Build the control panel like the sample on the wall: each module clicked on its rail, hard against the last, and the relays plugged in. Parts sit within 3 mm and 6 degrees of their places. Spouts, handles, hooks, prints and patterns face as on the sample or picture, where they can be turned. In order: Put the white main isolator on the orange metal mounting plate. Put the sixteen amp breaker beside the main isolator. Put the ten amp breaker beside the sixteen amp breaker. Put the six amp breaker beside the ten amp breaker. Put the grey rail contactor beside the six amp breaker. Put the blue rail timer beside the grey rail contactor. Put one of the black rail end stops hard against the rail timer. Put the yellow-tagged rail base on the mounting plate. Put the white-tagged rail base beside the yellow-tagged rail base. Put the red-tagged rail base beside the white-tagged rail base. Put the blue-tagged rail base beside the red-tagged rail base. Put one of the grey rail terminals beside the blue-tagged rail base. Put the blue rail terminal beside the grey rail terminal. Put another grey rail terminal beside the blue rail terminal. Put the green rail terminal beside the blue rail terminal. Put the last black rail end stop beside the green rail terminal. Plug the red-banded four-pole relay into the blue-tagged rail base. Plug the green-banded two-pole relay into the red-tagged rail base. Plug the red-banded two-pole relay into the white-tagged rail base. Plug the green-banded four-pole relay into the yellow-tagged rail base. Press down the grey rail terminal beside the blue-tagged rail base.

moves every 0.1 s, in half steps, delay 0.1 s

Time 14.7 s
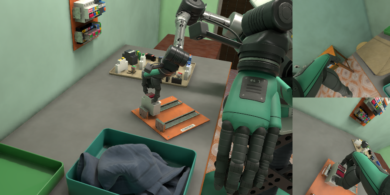C530 R510636484501600500440501580024t515519624i515572625m506545563r490543556l478542551e548568543 L536576334500600500534501594096t515512623i521394624m504394625r487393622l472396602e614579360

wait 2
R500498500
hold
R500500500
R494502497t500518496
R489504494
R489506492500502498500
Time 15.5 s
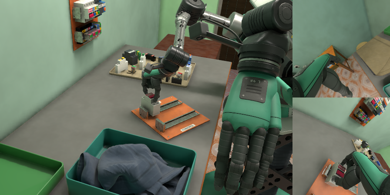C530 R509636484501600500440501580024t514519624i515572625m506545563r490543556l478542551e548569542 L536576334500600500534500594096t515512623i521394624m504394625r487393622l472396602e614579360

R493508495
R496510497
R500514500
R500514500
R500514500
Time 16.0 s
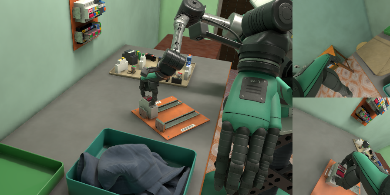C530 R508640483502600500441501581024t514519624i515572625m506545563r490543556l478542551e547571540 L536576334500600500534500594096t515512623i521394624m504394625r487393622l472396602e614579360

R500516500
R502524500
R502532500
R500534500
R500530500t503517497
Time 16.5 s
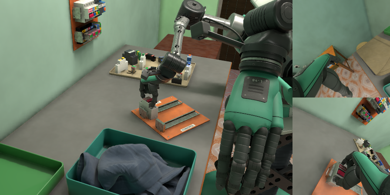C530 R508642483500600500441500581024t513519624i514572625m506545563r490543556l478542551e547572540 L537576334500600500534501594096t515512623i521394624m504394625r487393622l472396602e614579360

hold
hold
hold
R500522500t503514498i503486497
R500514500t502511499i502489499
R500506500t502509499i502491499
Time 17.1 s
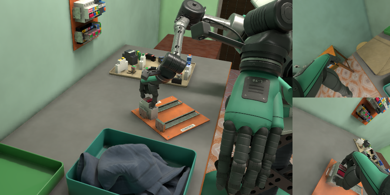C530 R508642483501600500441500581024t514519624i515572625m506545563r490543556l478542551e547573540 L537576334500600500534501594096t515512623i521394624m504394625r487393622l472396602e614579360

R500500500t502508499i501492499
R500496500t502507499i501493499m500500501r500499501l501499501
R500492500t502506500
Ri501494499m500500502r500499502l501499502
Rm500500502
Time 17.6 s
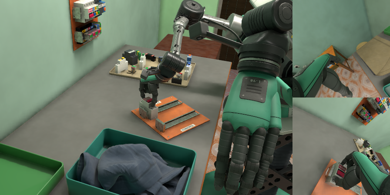C530 R508641483502600500441501581026t514518624i515573625m506545564r490542557l479541552e547572540 L536576334500600500534500594096t515512623i521394624m504394625r487393622l472396602e614579360

Rt501506499m500499503r500500502
Ri501495499l500500501
Rt500504500i500496500m500500501
R500496500t500501500i500499500m500501499
R500492500t500499500i500501500r500500499l500500499
R502482500t500499500e504486501
R502470502500498500500t500498500i500502500e505480505
